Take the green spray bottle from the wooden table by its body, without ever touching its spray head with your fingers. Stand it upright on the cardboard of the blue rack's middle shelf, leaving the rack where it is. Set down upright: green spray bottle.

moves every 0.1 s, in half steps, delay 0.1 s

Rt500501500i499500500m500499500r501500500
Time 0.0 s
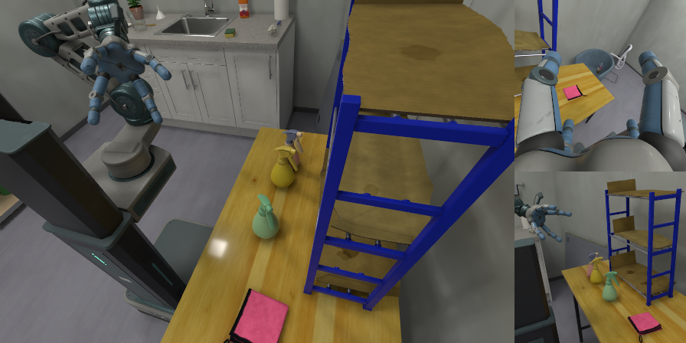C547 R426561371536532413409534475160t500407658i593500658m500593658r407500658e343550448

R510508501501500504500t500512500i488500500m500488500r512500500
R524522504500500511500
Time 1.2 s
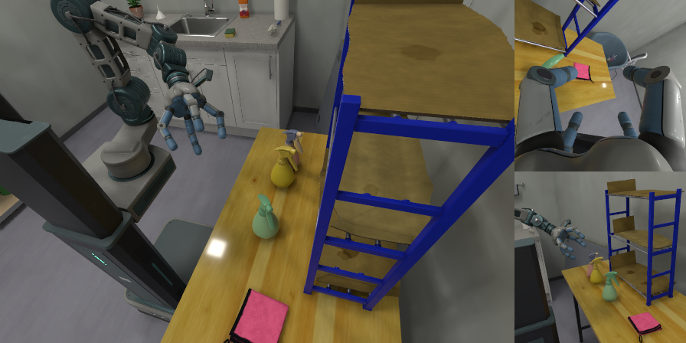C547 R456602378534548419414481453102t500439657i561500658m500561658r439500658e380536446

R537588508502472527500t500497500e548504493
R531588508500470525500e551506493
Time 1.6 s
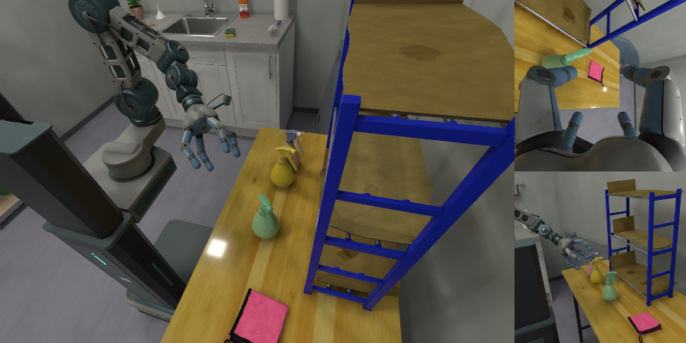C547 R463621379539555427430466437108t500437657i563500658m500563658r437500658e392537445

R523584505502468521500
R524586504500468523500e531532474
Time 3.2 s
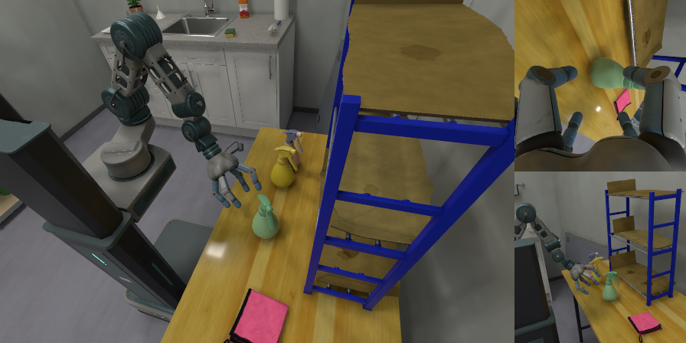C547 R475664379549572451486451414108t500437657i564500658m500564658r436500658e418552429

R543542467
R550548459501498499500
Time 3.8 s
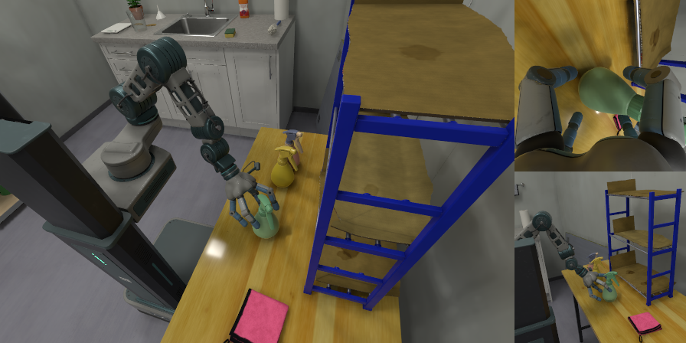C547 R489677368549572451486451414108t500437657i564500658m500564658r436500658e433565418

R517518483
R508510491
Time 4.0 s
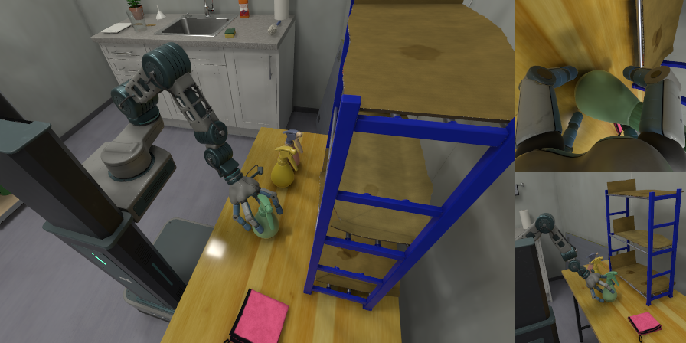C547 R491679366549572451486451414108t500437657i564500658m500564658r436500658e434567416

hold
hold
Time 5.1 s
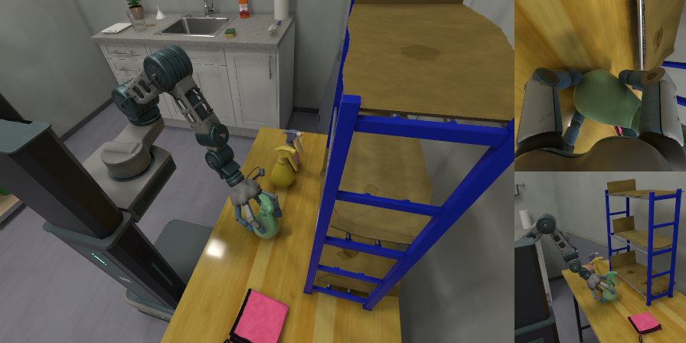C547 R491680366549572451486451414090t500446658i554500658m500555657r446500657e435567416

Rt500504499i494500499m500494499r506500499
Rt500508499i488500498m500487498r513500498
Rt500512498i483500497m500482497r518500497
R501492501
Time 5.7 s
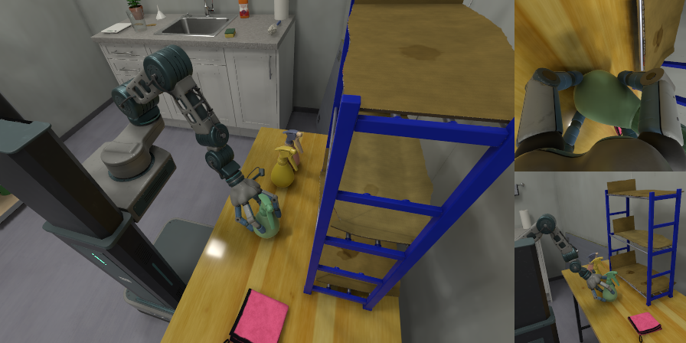C547 R491678366549572451486451414086t500448657i552500657m500553657r448500657e434566417

R501430504
R506412508
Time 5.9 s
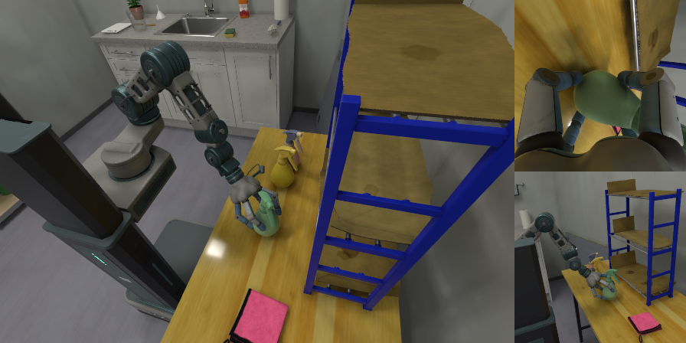C547 R491673366549572451486451414086t500448657i552500657m500553657r448500657e431561419

R507402513500496500500
R510398518500494500500
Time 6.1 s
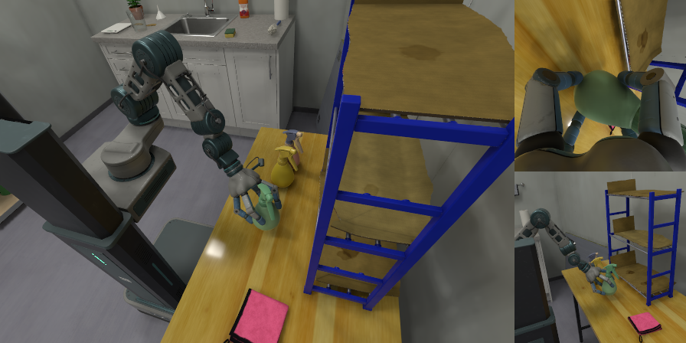C547 R492663367550572452486451414086t500448657i552500657m500553657r448500657e425554422

R513398521500494500500
R516400524500494500500
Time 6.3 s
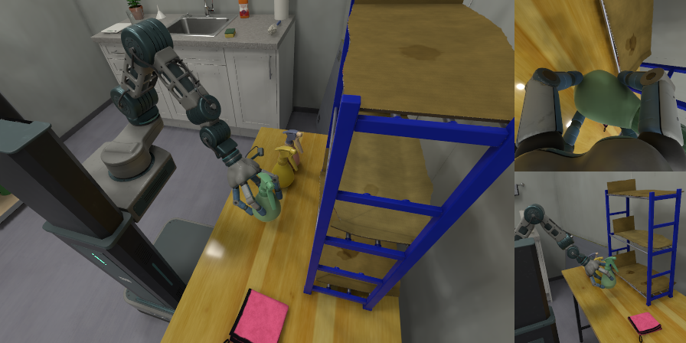C547 R493652369551572453488451413086t500448657i552500657m500553657r448500657e420549426

R519400527499492501500
R520400528499492501500
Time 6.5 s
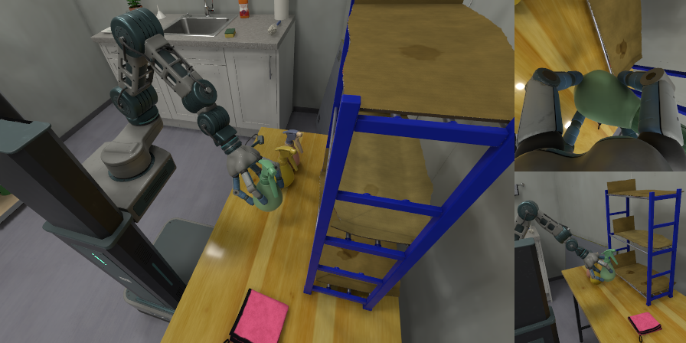C547 R495642372552572454490451413086t500448657i552500657m500553657r448500657e415545430

R523400531500492500500
R526402531500492500500
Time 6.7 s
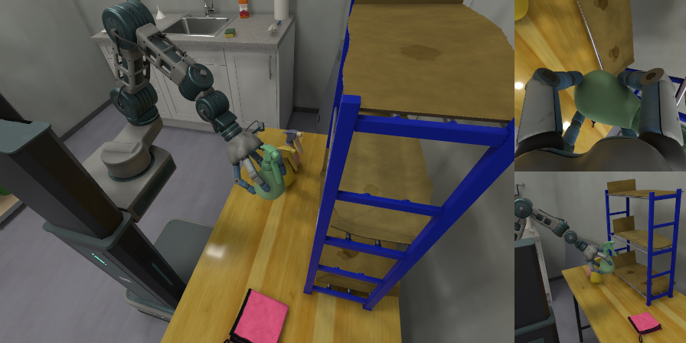C547 R497632375553572455493451413086t500448657i552500657m500553657r448500657e410542434

R529402531499492499500
R530404532500492500500
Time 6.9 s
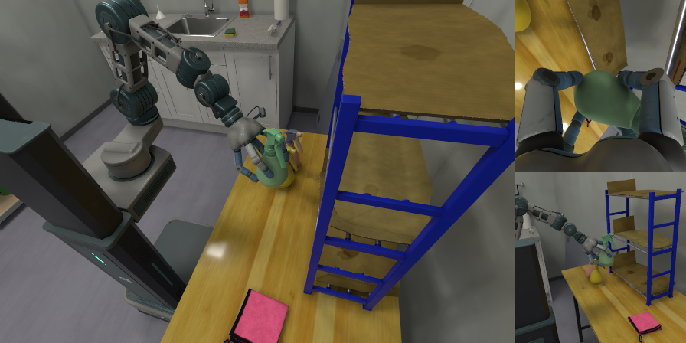C547 R500621378555572457496451413086t500448657i552500657m500553657r448500657e407540436

R533406532500492500500
R534408525500494500500
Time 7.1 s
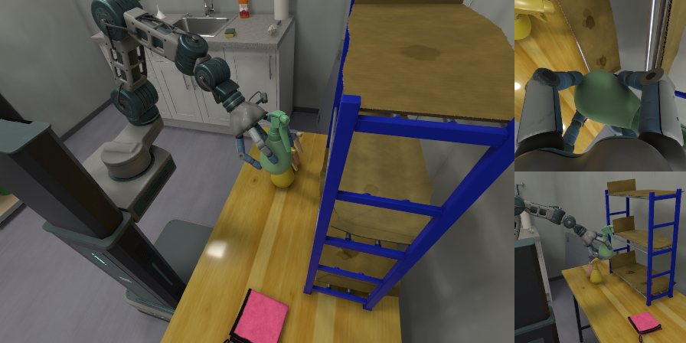C547 R503611382556572459498451413086t500448657i552500657m500553657r448500657e405539438

R536410518500496500500
R533424509500496500500
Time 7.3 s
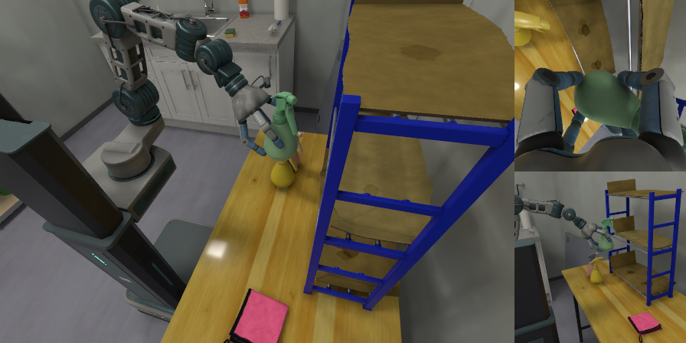C547 R506602384557572460500451413086t500448657i552500657m500553657r448500657e406538439

R527444501
R517468494
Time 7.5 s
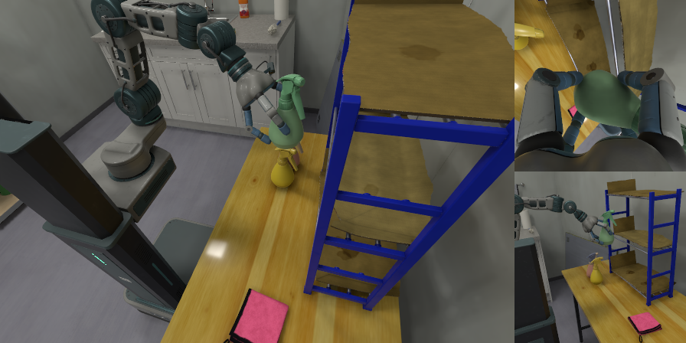C547 R510594385557572460501451413086t500448657i552500657m500553657r448500657e407538439

R507486496
hold
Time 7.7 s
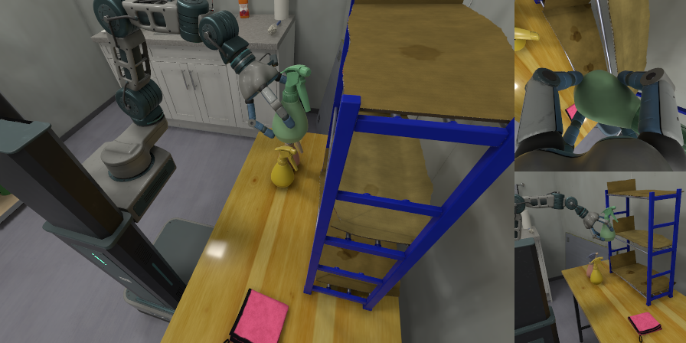C547 R511591384557572460501451413086t500448657i552500657m500553657r448500657e408538438

R500500500499498499500
R500500500
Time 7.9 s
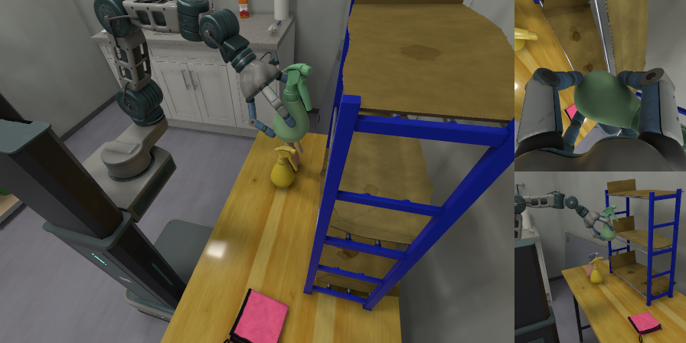C547 R511591384557572460501451413086t500448657i552500657m500553657r448500657e408538438

hold
R503500500
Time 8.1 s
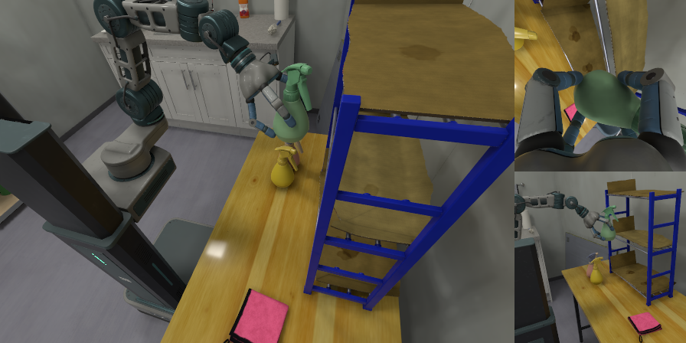C547 R511591384558571460502450413086t500448657i552500657m500553657r448500657e408538438

R514500491
R529500481
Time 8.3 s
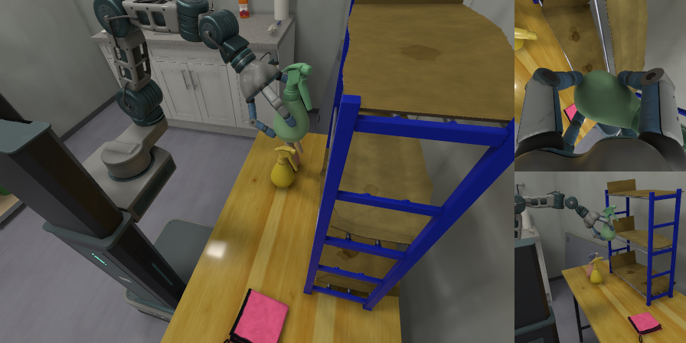C547 R512591384558571460502450413086t500448657i552500657m500553657r448500657e409538438

R549500467
R564502456
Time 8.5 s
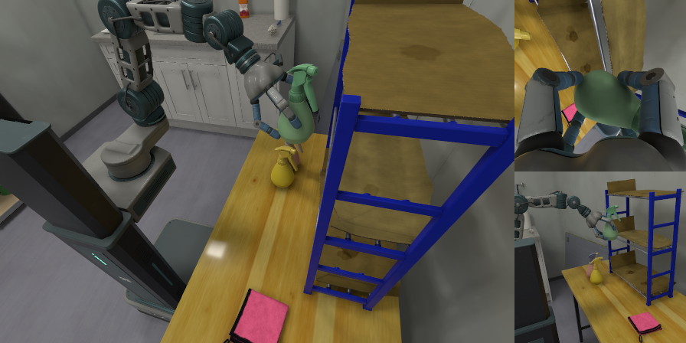C547 R517591381558572461502451413086t500448657i552500657m500553657r448500657e414539436

R577502449
R582502446500500500500
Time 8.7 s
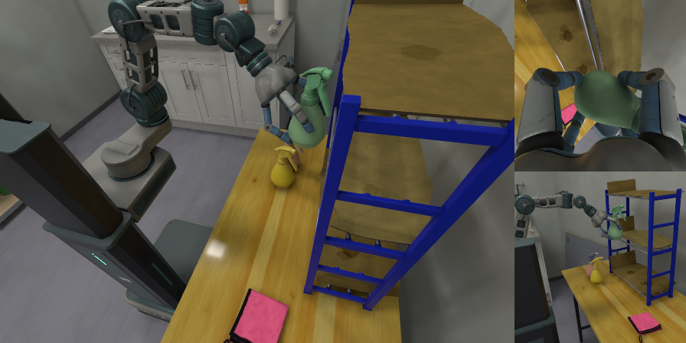C547 R525592375557572461502451413086t500448657i552500657m500553657r448500657e422542432

R584500445
R582500443
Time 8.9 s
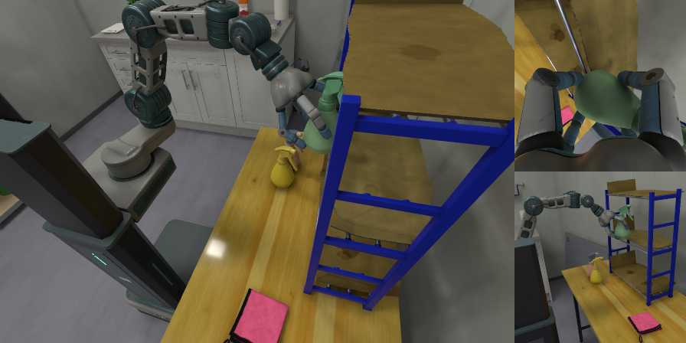C547 R534592369557572460502451413086t500448657i552500657m500553657r448500657e432544427

R582502443501500499500e587542447
R584502445
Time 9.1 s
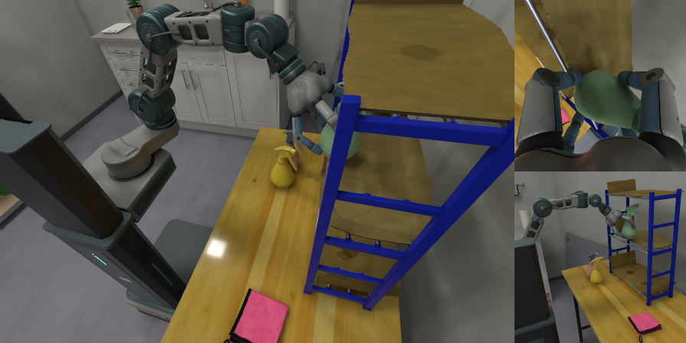C547 R542592363556573461502451413086t500448657i552500657m500553657r448500657e441549421

R582506446
R574510449
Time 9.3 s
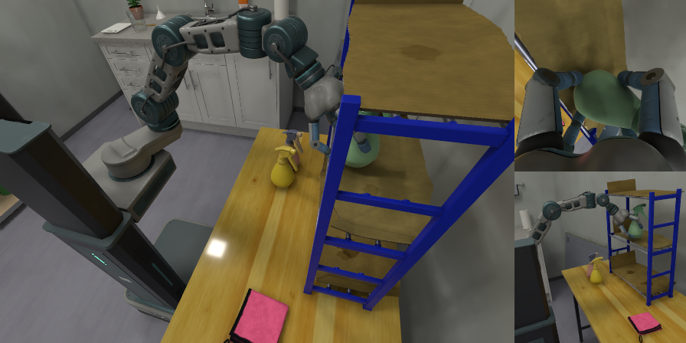C547 R551592358556573461502452412086t500448657i552500657m500553657r448500657e450553415

R554520461
R535528478
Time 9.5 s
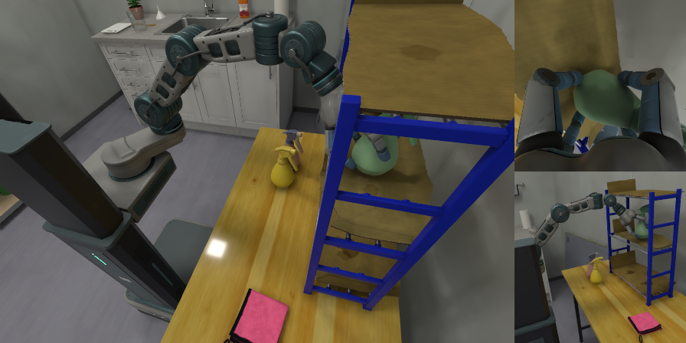C547 R557595353556573461502452412086t500448657i552500657m500553657r448500657e456557410

R515526493
R504520499
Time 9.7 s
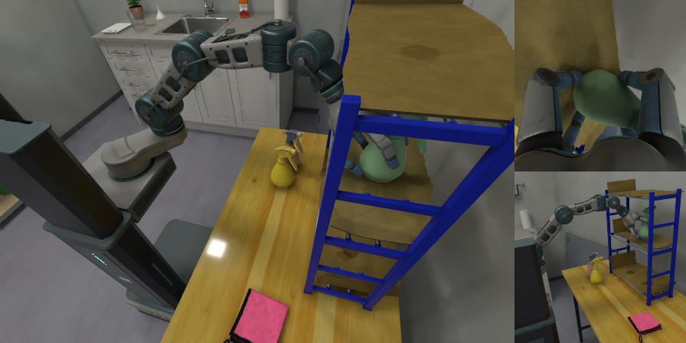C547 R559598352557573461502452413086t500448657i552500657m500553657r448500657e458558409

hold
hold
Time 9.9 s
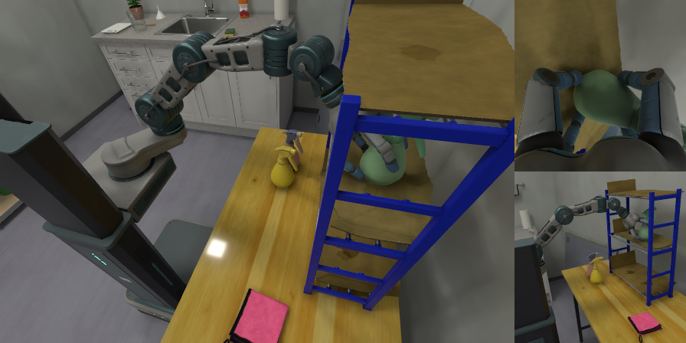C547 R559599352557572461502451413086t500448657i552500657m500553657r448500657e458559409

R500502500t500508499i488500498m500488498r512500498
Rt500503500i496500500m500496500r504500500
Rt500499500i501500500m500501500r499500500
Rt500497500i503500500m500503500r497500500
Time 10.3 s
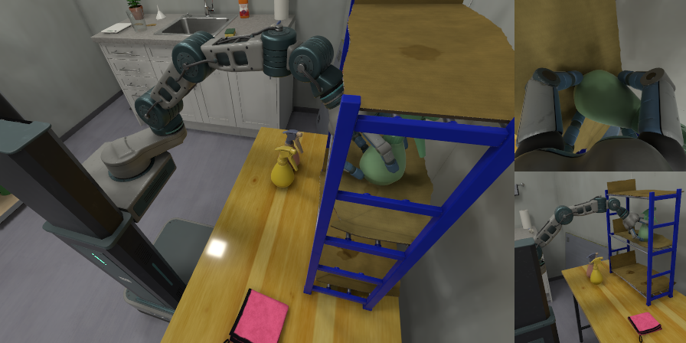C547 R559599352557572461502451413088t500447657i554500658m500555657r447500657e458559409

Rt500495500i505500500m500505500r495500500
Rt500490500i509500500m500509500r491500500
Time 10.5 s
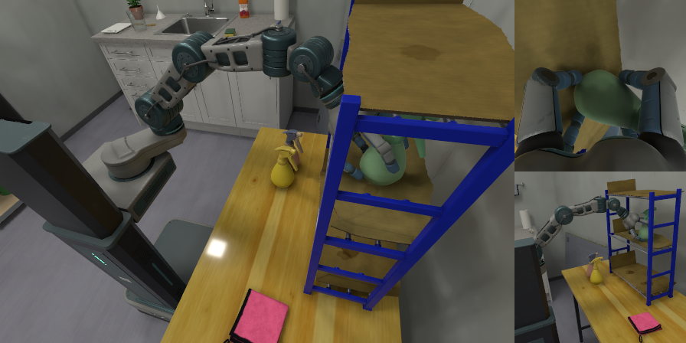C547 R559599352557572461502451413093t500445657i556500657m500557657r445500657e458559409

Rt500493500i507500500m500506500r493500500
Ri504500500m500503500
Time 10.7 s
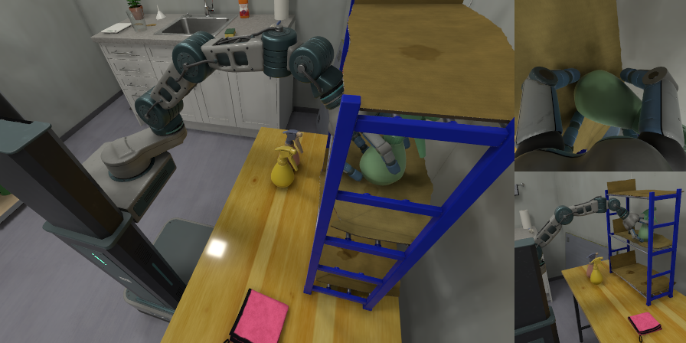C547 R559599352557572461502451413103t500439657i561500658m500562657r441500657e458559409

Rt500498500r496500500
hold
R499500501r496500500
R490490507t500498500
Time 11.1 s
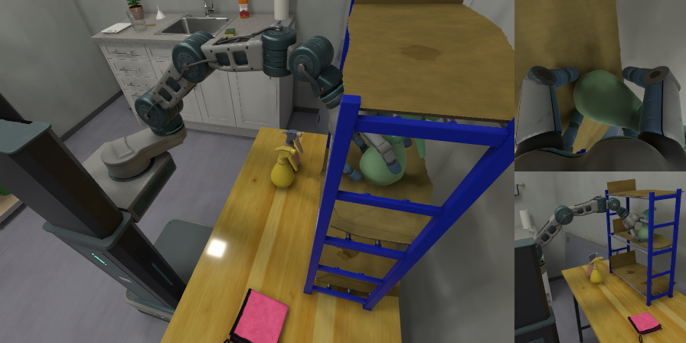C547 R559599352557572461502451413104t500439657i562500658m500562657r439500657e458559409

R478480515r496500500
R459470528r498500500
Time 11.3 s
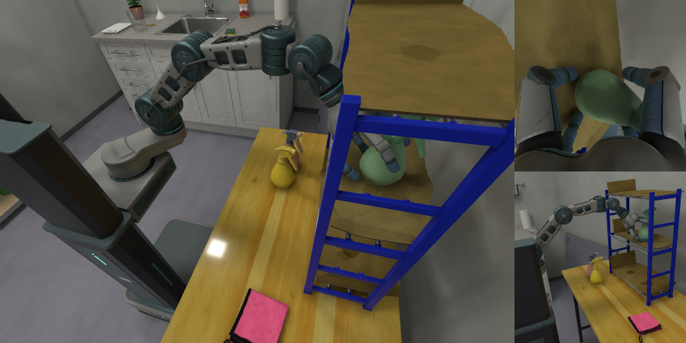C547 R557597353557572461502451413106t500437657i562500658m500562657r437500657e456557411

R443468539t500501500r501500500
R426468551
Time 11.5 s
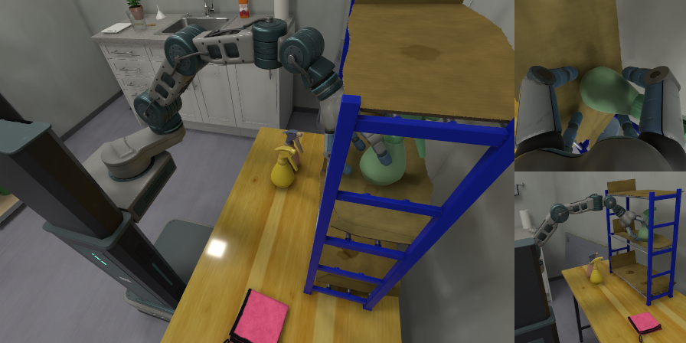C547 R552594357558572461502451413106t500437657i562500658m500562657r436500657e450553415

R413468555
R408472558
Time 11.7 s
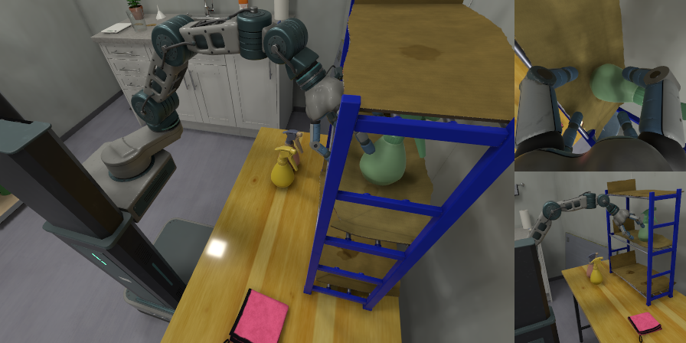C547 R543590363558572461502451413105t500438657i562500658m500562657r437500657e441549421

R408478561
R409482560
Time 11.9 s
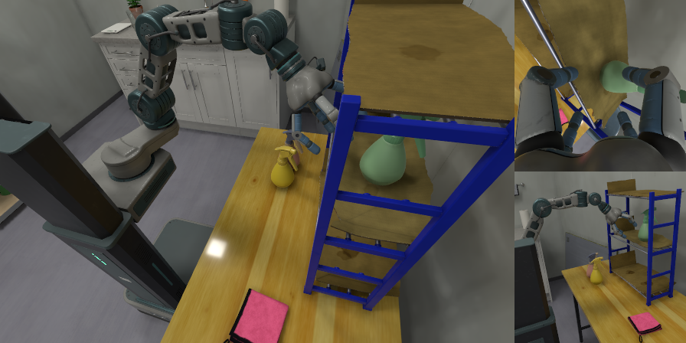C547 R533588369558571461502451413105t500438657i562500658m500562657r437500657e431544427

R415486557
R433492544
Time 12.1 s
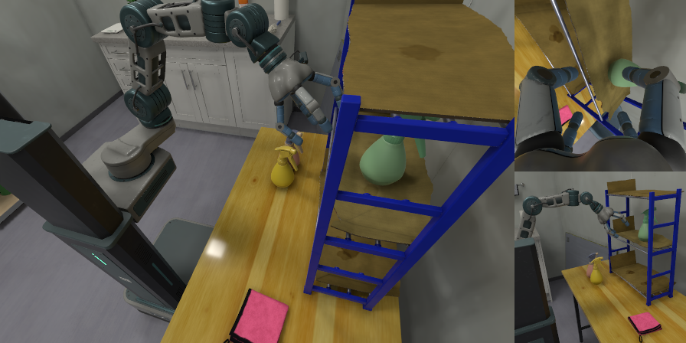C547 R524586376558571461502451413105t500438657i562500658m500562657r438500657e421541432

R454498531
R476500513
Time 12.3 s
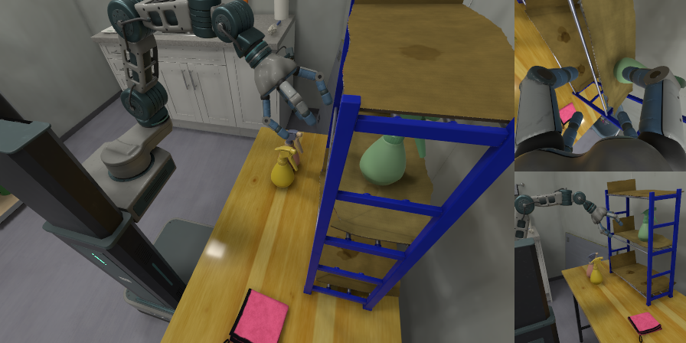C547 R519586379558572461502451413105t500438657i562500658m500562657r438500657e416540435

hold
hold
